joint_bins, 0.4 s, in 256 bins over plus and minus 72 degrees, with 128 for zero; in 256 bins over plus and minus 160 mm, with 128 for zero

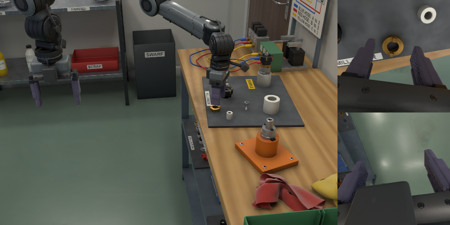R joints 77 12 -98 67 -75 -8 146, 531 -64 253, 0 0 -100, 0 -100 0, 94. L joints -13 -4 44 94 -37 -79 -126, 252 449 64, 0 0 -100, 87 -48 0, 57. Torso joints 714. Base. Camera 1476 160 764, -85 7 -52, 10 99 -3

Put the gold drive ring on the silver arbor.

128 128 128 128 128 128 128 255 124 134 118 119 135 139 131 156 128 128 128 128
